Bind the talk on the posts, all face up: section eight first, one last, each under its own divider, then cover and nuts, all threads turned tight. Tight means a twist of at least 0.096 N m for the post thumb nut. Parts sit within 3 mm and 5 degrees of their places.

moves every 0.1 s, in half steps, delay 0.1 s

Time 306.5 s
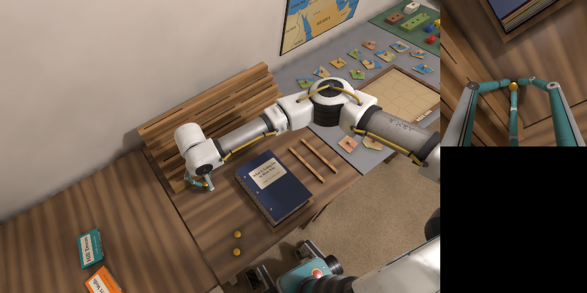C557 R468710343500600500455500411021t500485700i515509699m485509700e558621355

Ri497498501
Ri496498500
Ri498499500
Rt500506498i493496497m507496498
Rt500509497i490494496m511494496
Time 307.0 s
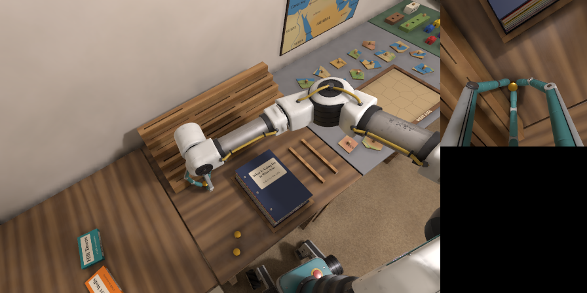C557 R468710343500600500455500411020t500483700i512507700m484509700e558621355

Rt500509497i489494495m511493496
Rt500510497i488493495m513492495
Rt500511497i486492494m515491495
hold
hold
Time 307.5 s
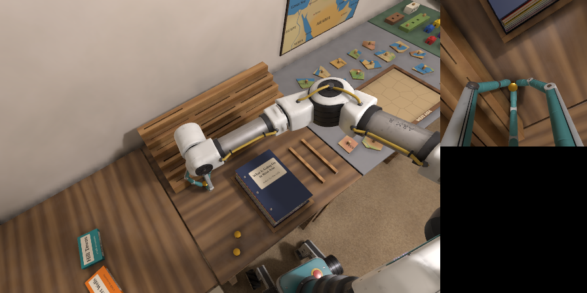C557 R468710343500600500455500411016t500485699i510506699m486508699e558621355

R499480498500492500500m515492494
R501462497500480500500
R512442497500454500500
R530434496500428500500
R547432498500400500500e543454535
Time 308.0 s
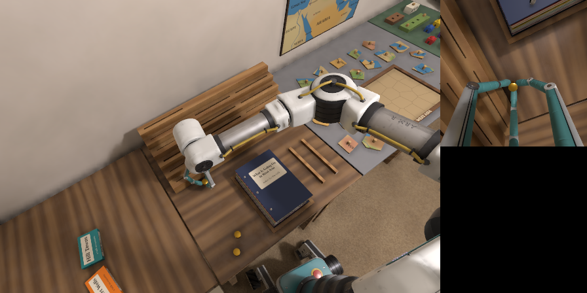C557 R469704343500600500469500405016t500485699i511506699m486509699e559618356

R561434497500382500500e554454541
R567436496500372500500e558454540
R569438495499368498500t500512495i484491493m516490493e558460536
R570442494499366498500t500514495i481490492m518488492e561464534
R574450492499364498500t500515494i479489491m520487491e562470531
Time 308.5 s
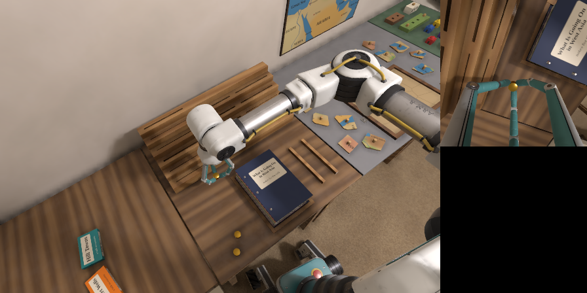C557 R482691343500600500552500415016t500485699i511506699m486509699e570609364

R585472488499364498500t500515495e569482532
R593494485500366500500m521488491e576494532
R594508483500376500500i480488491e577502529
R586514480500390500500e570504524
R564510483501416497500
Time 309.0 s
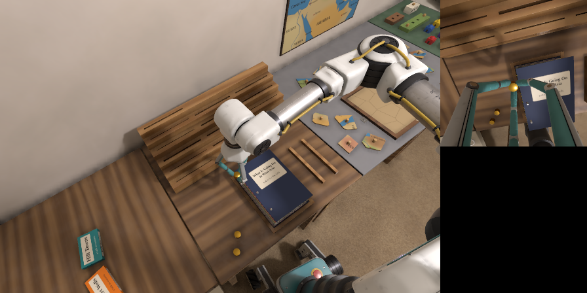C557 R500687340499600500600501492016t500486698i510506699m486509699e585605371

R544506488501442497500
R523502491499468498500t500509497i486492494m514491494
hold
R502500496
hold
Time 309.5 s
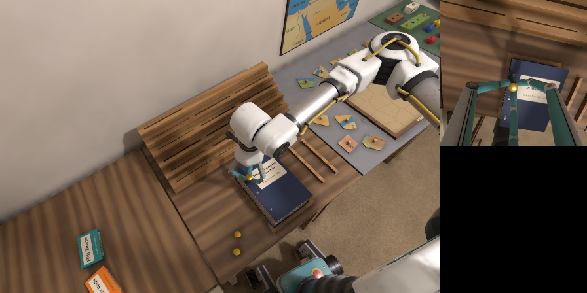C557 R508689339500600500597500526016t500485698i511506699m486508699e592605373

hold
R499498498502500499500
hold
hold
R491500508
R483504519
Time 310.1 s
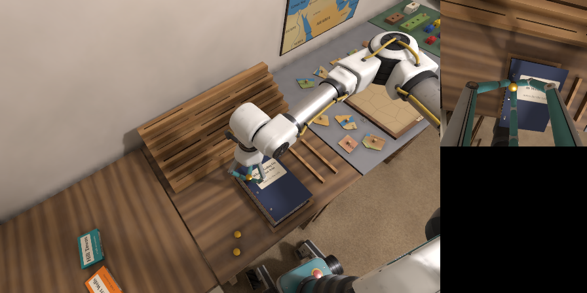C557 R508689339500600500597500526016t500485698i511506699m486508699e592605373

R481510523
R485516518
R491518508
R495518503
hold
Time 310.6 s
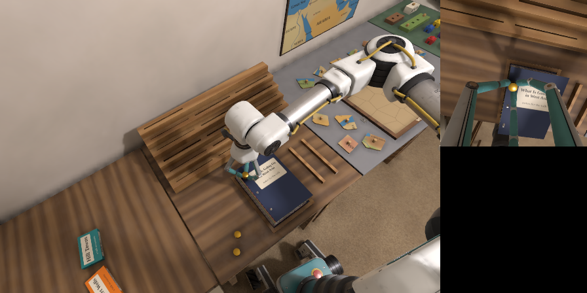C557 R505691343501600500597499526016t500485698i511506699m486508699e590607372

hold
hold
R501500497
hold
Rt500511497i485492494m516491494
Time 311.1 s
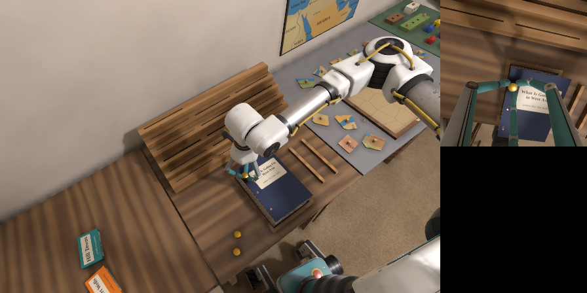C557 R505693343500600500597499526016t500485698i510506699m486508699e590608372

Rt500510497i486493494m515492494
hold
Ri486493495
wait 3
R501498497501548502500
R501498497501598502500
R501500497501638502500e504510500
R499500498500650500500
R499498498500654500500
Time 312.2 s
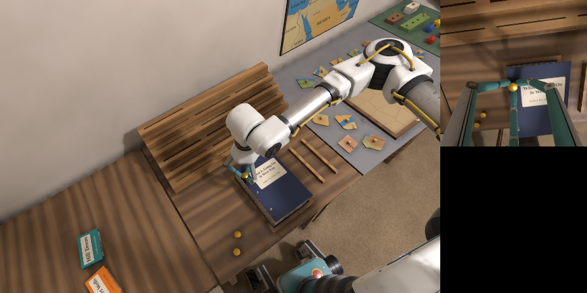C557 R505693343500600501599500484016t500485699i511506699m486509699e591609373

R497500499500656500500
R497500499500656500500t500510497i484493494m514488494e503512501
R497498499500656500500t500511497i481492493m516485493
R497498499501656502500t500513496i478492491m517483491
R497498499501656502500i477492491m518482491
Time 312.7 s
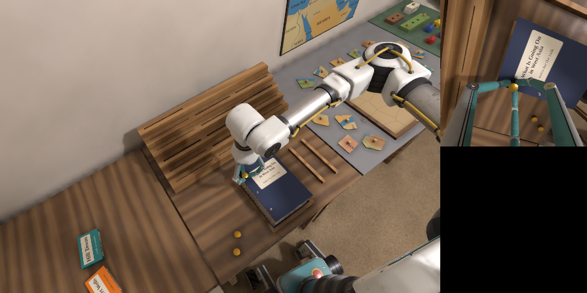C557 R505693342500600500529500404016t500486698i511505699m488511699e591611372

R497498499501656502500e504514500
R496498500500656500500i477493491
R497498502500656500500
R497498502500656500500t501513496m517481491
R498498504501656502500e504516500
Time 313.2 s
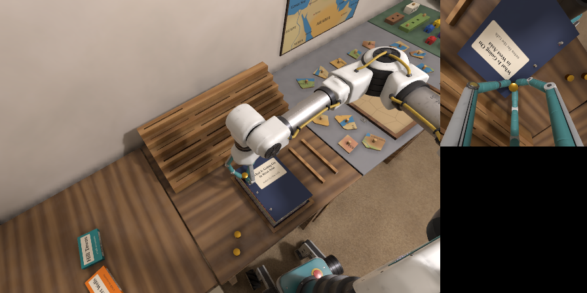C557 R505693342500600500427500432016t500486698i511505699m488511699e591615372

R498500504503656501500
R499498505502656499500t501513496i476494491m516481491
R500498504500656500500
R501500506500656500500e506518499
R503500505503656501500
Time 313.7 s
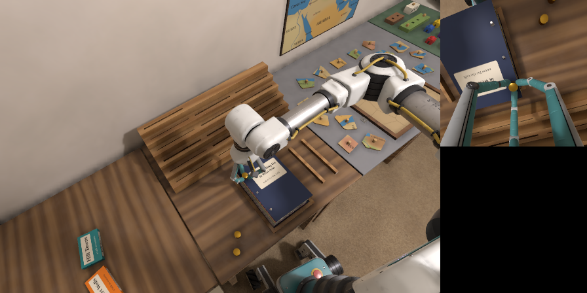C557 R504693342500600500403500525016t500486699i511505699m487509699e591619372

R502498503502656499500
R504500502502656499500t501515495i477491490m519486492
R504500502500656500500e503522498
R505500501500654500500
R505500501500646500500t501515495i479490491m520487491
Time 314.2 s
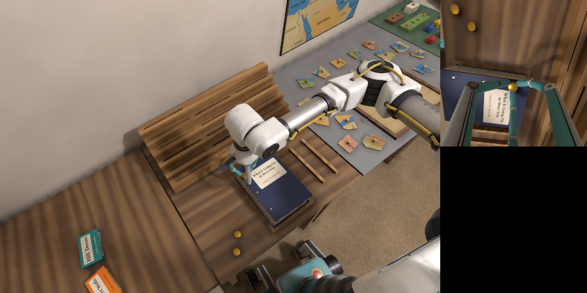C557 R504693342500600500480500598016t500485699i510507699m486507699e592623371

R504500500500630500500
R503498498502590499500
R503498498502548499500
hold
hold
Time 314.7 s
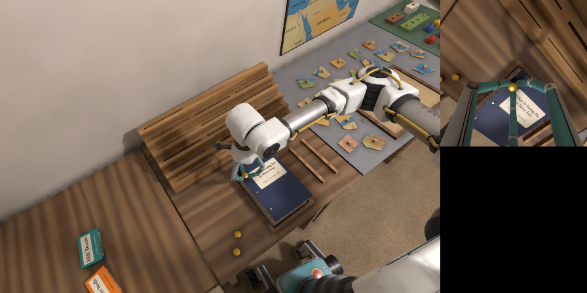C557 R504693343499600500566500575016t500485699i510506699m486507699e592627370

Rt501515495m521488492
hold
R501498497500500500500t501515495i480490492
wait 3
R499498498500500500500
hold
Rt501515495i481489491m522489491
hold
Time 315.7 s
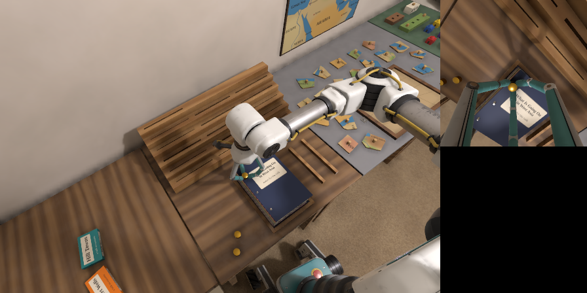C557 R504693343499600500568500573016t500485699i509506699m485507699e592628370

Rt500511496i486492494m515492494
Rt500503499i496498499m504497499
Rt500499500i500501500m499500500
Rt500499500i501501500
Rt500499500i501501500m499501500
Rt500498500i502501500m498501500
Rt500497500i502502500m498502500
Ri502501500m499501500
Rt500499500i504502500
Ri504502500m501500500
R500498496502488499500
R501498495501444497500
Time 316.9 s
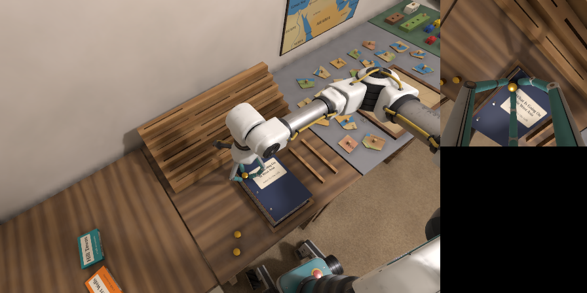C557 R504693343499600500568500573027t500480699i516510700m482510699e592628370

R503498494501398497500
R503498494499366498500
R502498496500352500500e504474507
R501498497500348500500
R499498498500348500500
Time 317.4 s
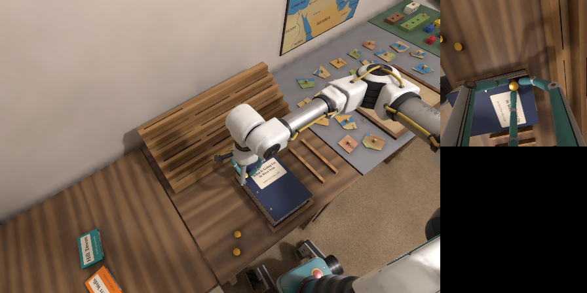C557 R505693342500600500508500600028t500480699i517510700m483510699e592625371

R499498498500348500500
R499498498500348500500e499478503
R499498498500346500500
R499498498502346499500
R499498498500346500500
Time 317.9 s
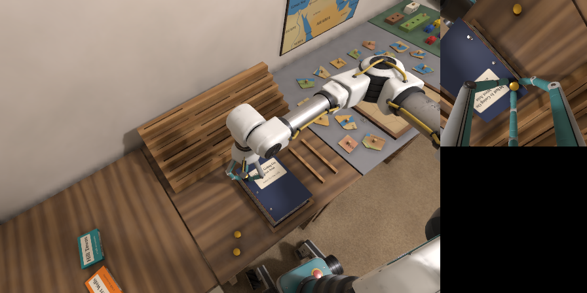C557 R505693342500600500415500553028t500480699i517510700m483510699e592620372

R501498497501348497500e499478503
R501498497501348497500
R499498498502348499500
R498498497500348500500
R499500498500346500500e501484502
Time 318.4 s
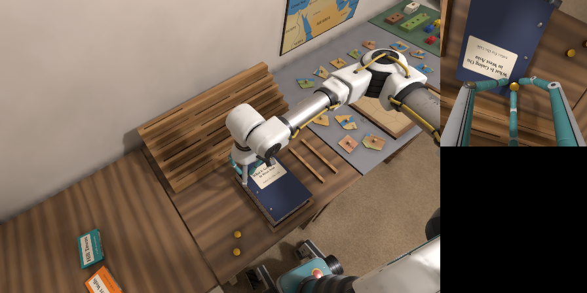C557 R505693342500600500409500458028t500480699i517510700m483510699e591616372

R499498498500346500500
R499498498500346500500
R498498497500348500500
R499498498502348499500
R499498498502348499500e498484501
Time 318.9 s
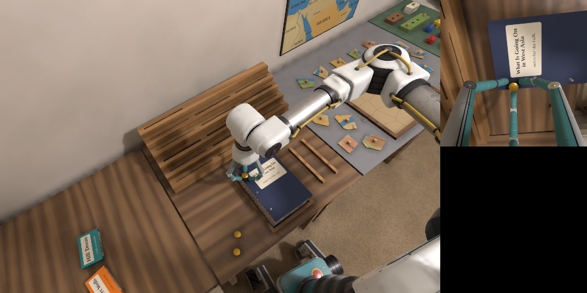C557 R505693342500600500507500400028t500480699i517510700m483510699e591613372

R499498498502346499500
R498498497500346500500
R500498496500346500500
R501498497500348500500e500486500
R501498497500358500500t500503500i497498500m503499500
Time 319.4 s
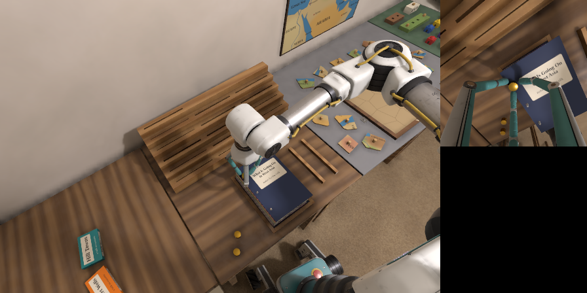C557 R505693342500600500592500461028t500480699i517510700m483510699e591610372

R499498498500402500500t500504500i496497500m504498500
R498498497500448500500t500504500i496497500m504498500
R499498498t500499500i496497500m504498500
Rt500499500i495497500m504498500
Rt500504499i496498498m504498498
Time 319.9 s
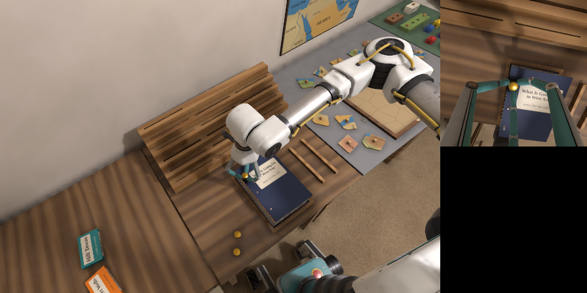C557 R505693342500600500597500525020t500482699i513508700m486508700e591608372

Rt500511497i488493495m511494495
Rt500516495i481489491m519489492
R499498498500510500500t500516494i479488490m521488491
R499498498500554500500i480488491
R499498498500602500500t500510497i486492495m514492495
R499498498500636500500e503508501
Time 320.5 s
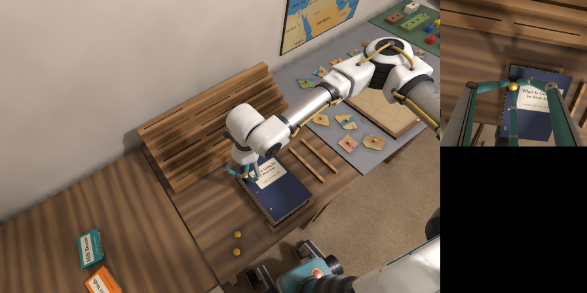C557 R505693342500600500598500518016t500484699i512506699m488507699e591609372

R499498498502650499500
R499498498502654499500
R499498498500656500500t500511497i484492494m515490494
R499498498500656500500t500512496i482491493m517489493
R500498500500656500500t500514495i480489491m520488491e504512500
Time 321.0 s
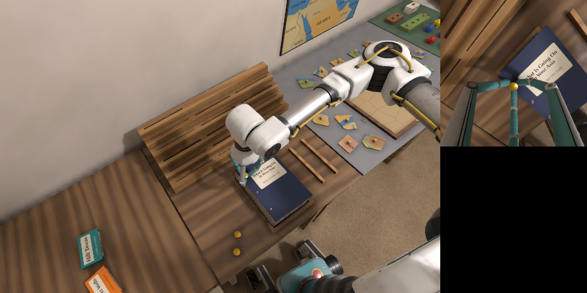C557 R505693342500600500566500425016t500485699i512507699m488508699e591611372

R500498500500654500500i479488491m521487491
R500498500502654499500t500514495
R502498499500656500500m520487491
R502498499500656500500e503514501
R502498499500656500500
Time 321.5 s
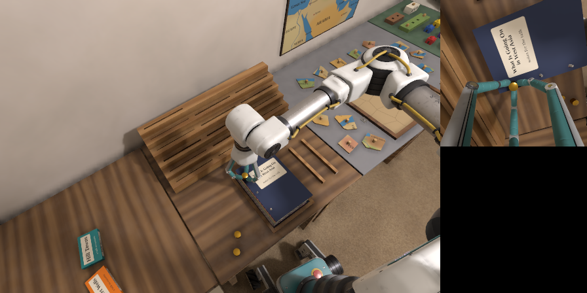C557 R505694342500600500462500408016t500486698i511508699m488508699e591614372

R502498499502656499500
R502498499502656499500i480489491
R502498499500656500500
R502498499500656500500e503518498
R502498499500654500500
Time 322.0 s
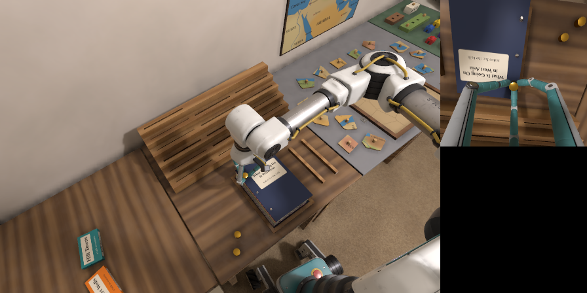C557 R505694342500600500400500494016t500486698i512508699m488508699e592618372

R502498499500654500500
R501498497500656500500
R501498497500656500500e502520496
R501498497500656500500i478489491
R501498497500654500500
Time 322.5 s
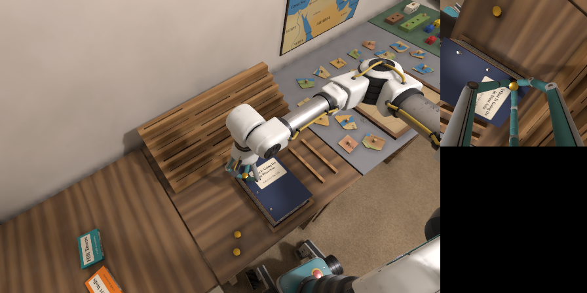C557 R505694342500600500441500581016t500485698i512508699m489508699e592622371

R501498497500654500500
R501498497500648500500e501522497
R501498497500634500500
R501498497500592500500i477490490m519488491
Rt500509498i483494494m513492495
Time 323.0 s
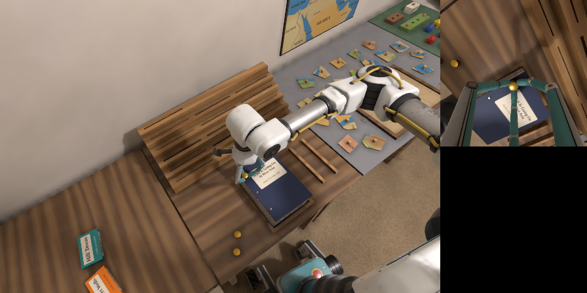C557 R505694342500600500553500585016t500485698i512507699m489508699e592627371

Rt500510497i482493493m515491494
Rt500512496i480492492m517490493
Rt500510497i484494494m514492495
Rm513493495
Rt500504499i492497498m506496498
Rt500499500i500499500m500499500
Ri501500500m499500500
Rt500499500i501501500m499501500
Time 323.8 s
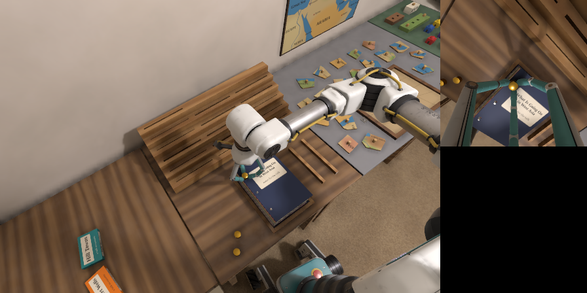C557 R505694342500600500570500572019t500483699i514508700m487508699e592628370

Rt500498500i501501500m498501500
Ri501502500
hold
Ri502501500m498501500
R499496498500470500500m497501500
R496496498500422500500i502500500
R496496498500380500500t500499501
R498498497502356499500e499472505
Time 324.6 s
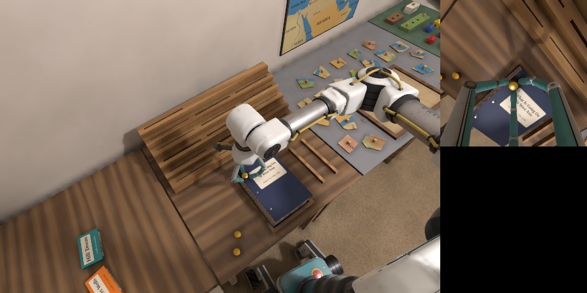C557 R505694342500600500563500577026t500481699i517510700m483510699e592627370

R499498498502348499500
R499496498500346500500
R499498498499346498500
R499498498500348500500e502476503
R499498498500346500500
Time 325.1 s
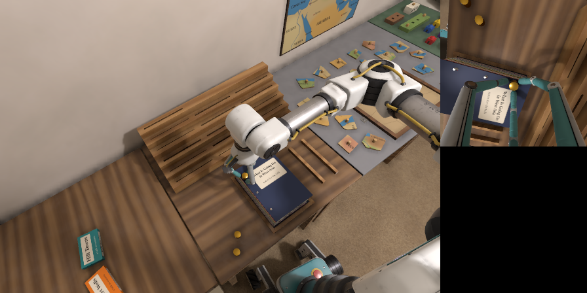C557 R505693342500600500457500590028t500480700i517510700m483510699e592622371

R500498496500346500500
R499498498500346500500
R499498498500346500500
R499498498502346499500e499478503
R501498497502346499500
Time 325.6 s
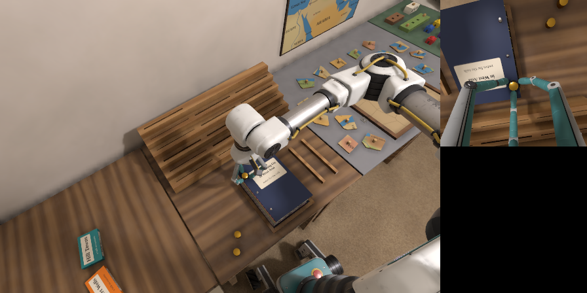C557 R505693342500600500400500502028t500480700i517510700m483510699e592618372

R498498497502346499500
R498498497499346498500
R499498498499346498500
R499498498500346500500e501482502
R501498497500346500500
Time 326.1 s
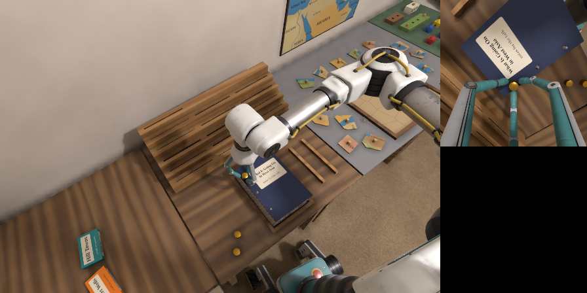C557 R505693342500600500453500412028t500480700i517510700m483510699e591614372

R501498497500346500500
R501498497502348499500
R498498497500348500500
R498498497500346500500e501484502
R498498497500346500500
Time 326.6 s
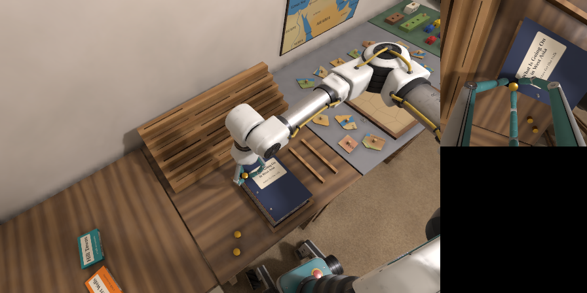C557 R505693342500600500558500418028t500480700i517510700m483510699e591611372

R499498498500346500500
R499498498500346500500t500502500i499500500
R499498498500376500500t500506500i495497500m504498500
R499498498500424500500t500506500
Rt500506500i495497500m504498500
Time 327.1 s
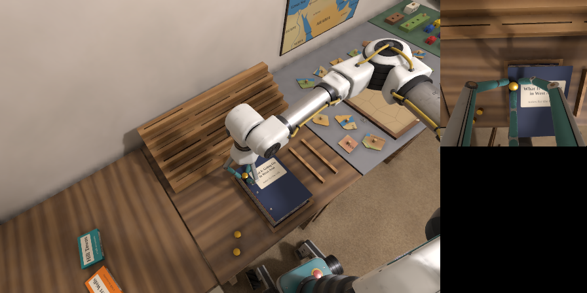C557 R505693342500600500600500504026t500481700i517510700m483510699e590609372

Rt500501499i499499499m504497500
Rt500506498i494496498m505497498
Rt500512496i486492495m513493495
Rt500518493i479488491m520489491
Rt500518493i479487490m520489491
R501498497500530500500e503496501
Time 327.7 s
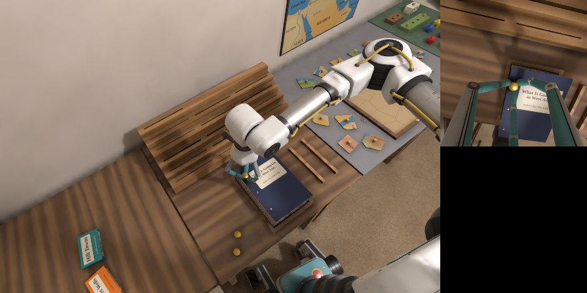C557 R505693342500600500597500526016t500486699i512507700m487508699e590609372

R501498497500578500500
R501498497500622500500i479488491m519488492
R501500497500646500500
R501500497500654500500
R501500497502656499500e503510501
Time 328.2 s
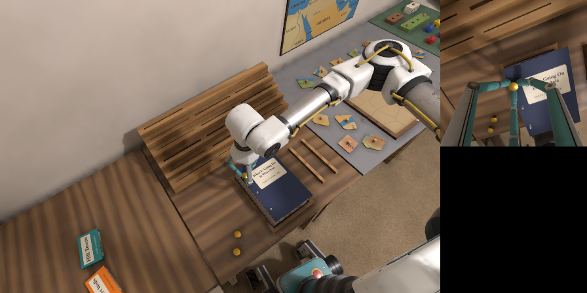C557 R505694342500600500592500461016t500486699i512507699m488508699e591610372

R501498497502656499500
R498498497500654500500
R498498497500654500500
R499498498500656500500e502516499
R499500498500656500500
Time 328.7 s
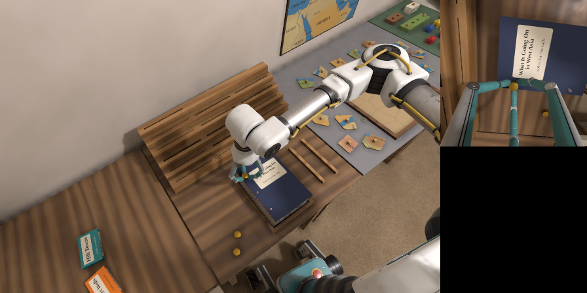C557 R505694342500600500505500400016t500486699i512507699m488508699e591613372

R499500498500656500500
R499500498500656500500e504516500
R499498498500656500500m519487491
R499498498500654500500
R499500498500654500500
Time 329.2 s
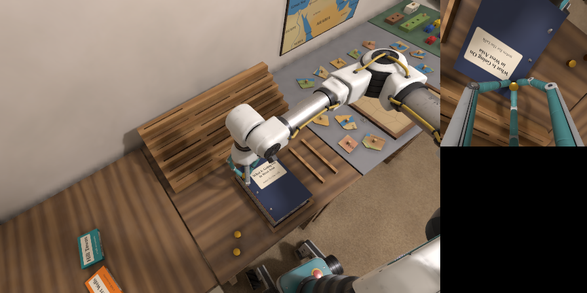C557 R505694342500600500418500442016t500486699i512507699m488508699e591616372

R499500498500656500500e501520497
R499498498502656499500
R499498498502656499500
R499500498500656500500
R499500498501656502500e503520498
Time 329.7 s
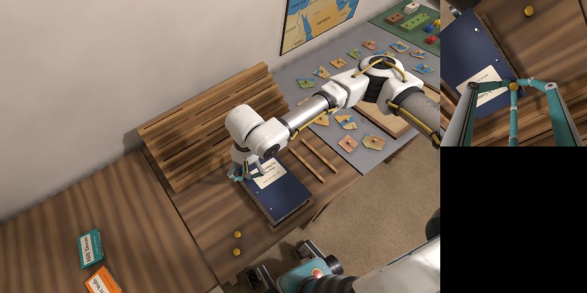C557 R505694342500600500418500557016t500486699i512507699m488508699e591620372

R499500498501656502500
R499498498500654500500
R499498498500654500500
R499500498500652500500e501524495
R501500497500646500500
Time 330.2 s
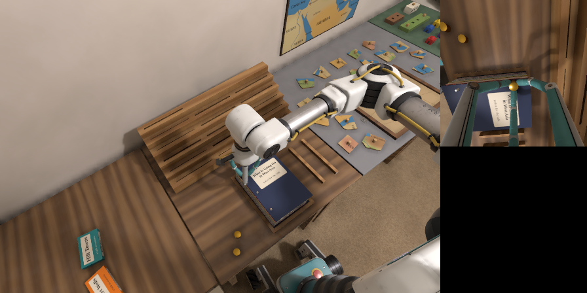C557 R505694342500600500515500599016t500486699i512507699m488508699e592625371

R501500497500614500500
R501500497500568500500
hold
hold
hold
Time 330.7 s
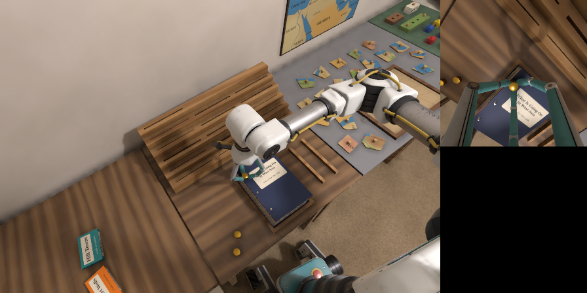C557 R505694342500600500569500572016t500486699i512507699m488508699e592628370

hold
Rt500511497i484492494m513490495
Rt500503499i495498499m504497499
Rt500499500i501500500m499500500
Rt500499500i501501500m499501500
Rt500499500i501501500m499501500
Rt500498500i502501500m498501500
Rt500497500i503502500m497501500
R499498498i503502500m498501499
Rm499501500
Ri502502501
R499498498500490500500t500501499
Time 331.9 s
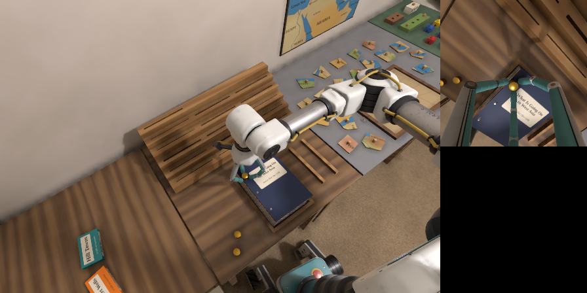C557 R505694342500600500569500572026t500480699i517509699m484510699e592628370

R499498498500446500500
R499498498502400499500
R498498497502366499500e500472507
R498498497500352500500i501499500
R498498497500348500500t500499501i501500500
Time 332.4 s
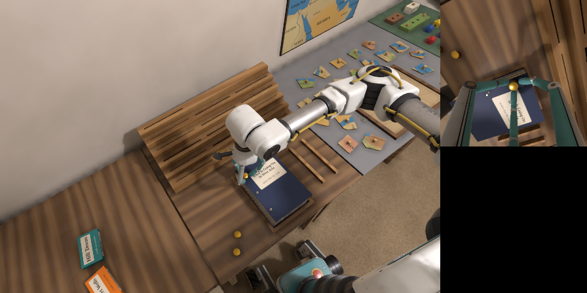C557 R505694342500600500521500598026t500482699i517510700m484510699e592626370

R499496498500346500500m499500500
R501498497500346500500t500499501e500474504
R499498498500346500500t500499500
R499498498502348499500
R499498498502348499500
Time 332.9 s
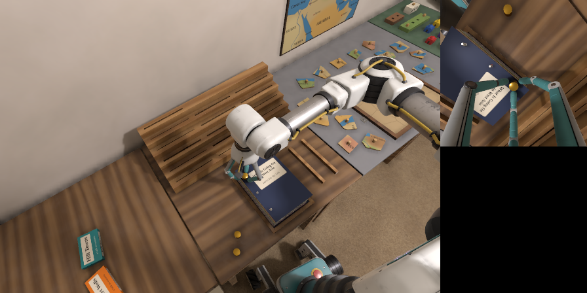C557 R505694342500600500422500563028t500480700i518510700m483510699e592621372

R499498498502346499500
R499498498499346498500
R501498497499346498500e499478503
R499498498500346500500
R498498497500346500500
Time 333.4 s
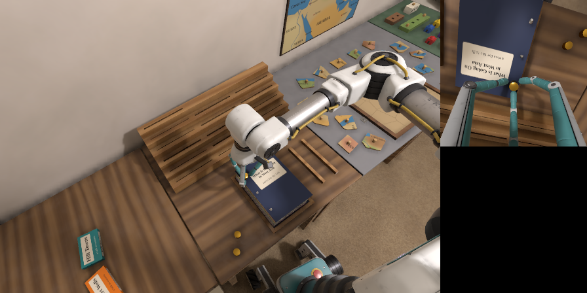C557 R505694342500600500409500459028t500480699i518510700m483510699e591617372

R501500497502346499500
R499498498502346499500e498482501
R499498498500346500500
R498496497500346500500
R501498497500348500500
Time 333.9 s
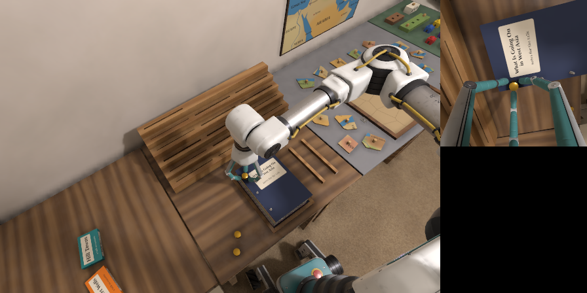C557 R505694342500600500495500400028t500480699i518510700m483510699e591613372

R499498498502348499500e498484501
R499498498502346499500
R498498497500346500500
R498498497500346500500
R501498497500346500500e500488500
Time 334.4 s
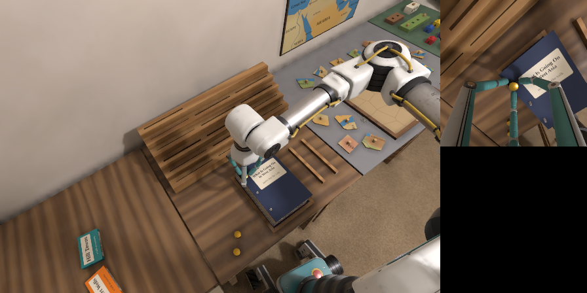C557 R505694342500600500587500451028t500480699i518510700m483510699e590610372

R501498497500358500500t500503500i496498500m502499500
R499498498500400500500t500505500i495497500m503498500
Ri495497499m503498500
Rt500505500i495497499m503498500
Rt500499500i495497500m503498501
